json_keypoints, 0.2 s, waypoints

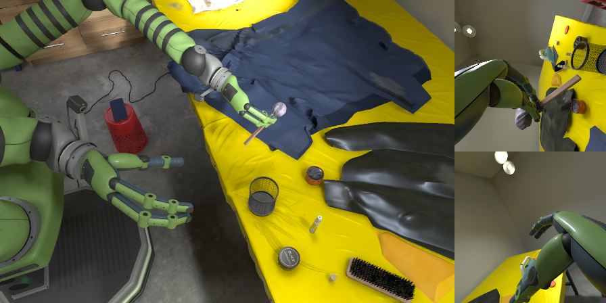R 506 -372 441, 90 -28 -33, -12 -89 43, 118, tips 15 -28 141, 23 110 144, 6 110 144. L 793 -124 214, 76 -30 -58, 11 93 -34, 10, tips 14 -25 147, 24 -51 144, 6 -51 144. Camera 500 -628 889, 18 53 -83, 94 -33 -1
{"right": {"points": [398.0, -338.9, 480.0, 514.5, -310.2, 410.9, 498.3, -433.7, 470.5], "thumb": [15.1, -27.7, 140.8], "index": [23.2, 110.2, 143.8], "middle": [6.2, 110.4, 143.8]}, "left": {"points": [701.9, -88.1, 283.2, 795.0, -109.6, 209.0, 791.7, -137.9, 219.3], "thumb": [14.4, -25.4, 146.5], "index": [23.7, -50.7, 143.8], "middle": [6.3, -50.7, 144.2]}}

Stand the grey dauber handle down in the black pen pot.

{"right": {"points": [398.0, -338.7, 479.9, 514.6, -310.2, 410.9, 498.3, -433.6, 470.6]}, "left": {"points": [691.4, -108.5, 280.1, 788.9, -149.7, 222.6, 783.2, -167.7, 229.2], "thumb": [15.5, -36.7, 146.5], "index": [22.4, -45.0, 141.5], "middle": [6.0, -46.5, 142.5]}}
